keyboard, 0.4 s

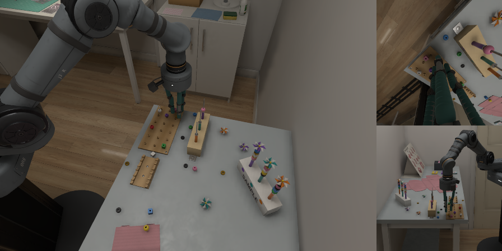R -34 600 576, 0 100 0, 97 0 -26, 26. Base. Camera 647, 1 77 64, 100 -1 0

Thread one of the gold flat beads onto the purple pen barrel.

> a2 f5 w1
